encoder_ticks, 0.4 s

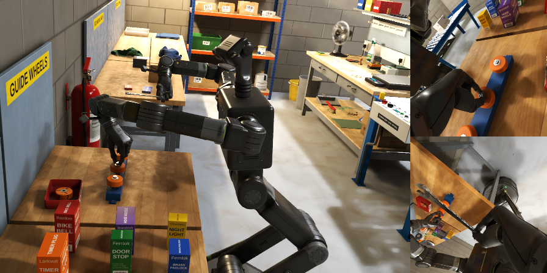R joints 61 99 -47 105 -31 87 -81, 337 -332 225, -1 100 0, 0 0 -100, 0, tips 16 40 124, 17 50 125, 6 45 63, -10 43 56, -22 42 51. L joints 107 1 -108 57 119 -116 -163, 489 55 79, -1 -1 -100, 79 -61 0, 1, tips 15 -35 124, 16 -58 125, 6 -45 63, -10 -43 56, -22 -41 51. Torso joints 214. Base. Camera 372 1543 782, -13 -92 -36, -99 10 10
2737,3178,1511,3246,1699,3034,1126,0,16,40,124,17,50,125,6,45,63,-10,43,56,-22,42,51,3263,2061,815,2702,3404,729,189,1,15,-35,124,16,-58,125,6,-45,63,-10,-43,56,-22,-41,51,214,0,0,2048

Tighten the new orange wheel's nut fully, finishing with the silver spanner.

2737,3178,1511,3246,1699,3033,1124,0,19,69,109,23,20,109,6,44,63,-10,42,56,-22,42,51,3264,2060,813,2702,3401,731,192,0,15,-44,121,17,-49,123,6,-45,63,-10,-43,56,-21,-41,51,214,0,0,2048
